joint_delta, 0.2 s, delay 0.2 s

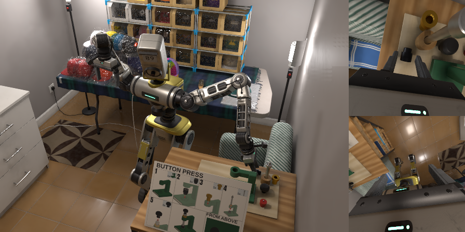R joints 163 16 -122 74 -24 109 -132, 328 -92 455, 0 0 -100, 0 -100 0, 110. L joints 37 131 -83 113 77 -46 103, 105 655 43, -11 42 -90, 97 24 0, 46. Torso joints 386. Base. Camera 1332 927 1221, -69 -43 -58, -53 85 0

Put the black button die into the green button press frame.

L498474480491473514527460 B500500500
